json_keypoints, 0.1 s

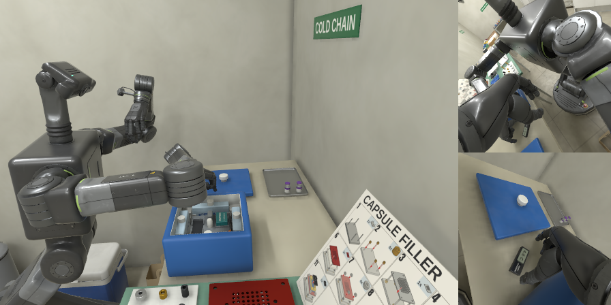R 448 80 82, 0 0 -100, 89 46 0, 62, tips 15 -5 124, 15 99 125, 6 44 74, -10 41 66, -22 39 59. L 219 221 300, 0 0 -100, 43 90 0, 27, tips 15 -25 125, 23 -68 126, 6 -68 126, -10 -40 66, -22 -39 60. Base. Camera 337 -892 628, 21 91 -36, 97 -24 -6
{"right": {"points": [447.6, 80.9, 201.7, 411.5, 61.7, 81.7, 484.4, 99.1, 81.7], "thumb": [15.4, -5.3, 124.5], "index": [15.1, 99.1, 125.5], "middle": [6.4, 44.0, 73.6], "ring": [-9.7, 40.6, 66.1], "little": [-21.6, 38.8, 59.4]}, "left": {"points": [220.0, 221.4, 420.3, 229.7, 242.2, 300.2, 209.2, 199.8, 300.5], "thumb": [15.3, -25.5, 124.8], "index": [23.5, -67.5, 125.6], "middle": [5.8, -67.6, 125.5], "ring": [-9.8, -40.2, 66.0], "little": [-21.8, -38.7, 59.7]}, "base": [0.0, 0.0, 0.000]}

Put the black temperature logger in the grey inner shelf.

{"right": {"points": [446.8, 81.0, 168.6, 411.1, 62.6, 48.3, 483.8, 99.8, 48.8], "thumb": [15.4, -5.2, 124.5], "middle": [6.4, 44.1, 73.0], "ring": [-9.8, 40.8, 65.4], "little": [-21.1, 38.7, 59.0]}, "left": {"points": [219.5, 220.1, 420.6, 229.4, 241.3, 300.5, 208.8, 198.7, 300.6], "thumb": [15.5, -25.1, 124.8], "index": [24.0, -67.5, 125.6], "middle": [5.8, -68.0, 125.5], "ring": [-9.9, -40.5, 65.4], "little": [-21.6, -38.6, 59.7]}, "base": [-0.1, -0.1, 0.000]}
